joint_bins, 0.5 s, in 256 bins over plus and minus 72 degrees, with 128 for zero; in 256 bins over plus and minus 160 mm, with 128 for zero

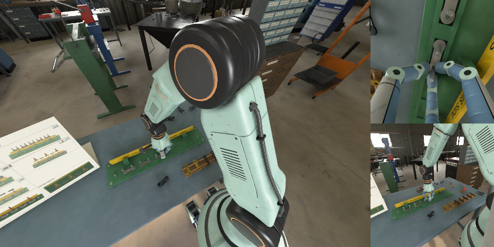R joints -19 20 120 1 37 36, 342 142 31, -12 2 -99, 94 -31 -12, 10, tips 0 -13 146, 11 8 146, -12 6 146. Torso joints 261. Base. Head -28 52. Camera 40 175 643, 54 -29 -79, -47 -88 0

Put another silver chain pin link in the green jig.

128 124 127 128 133 128 34 128 123 129 132 130 128 125 130 129 128 128 128 128 128 128
